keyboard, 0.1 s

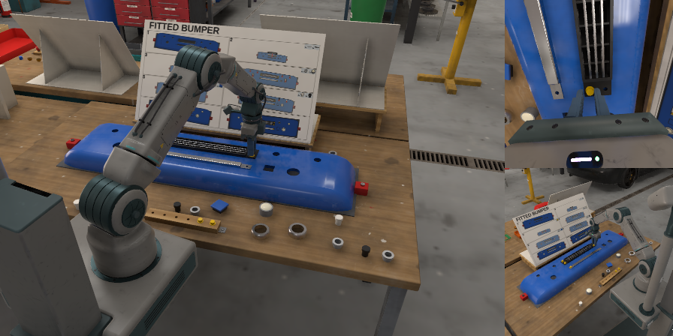R 0 794 1245, 0 100 0, 26 0 97, 19. Base. Camera 890, 0 57 82, 100 0 0

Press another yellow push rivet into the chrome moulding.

> a9 r3 s15
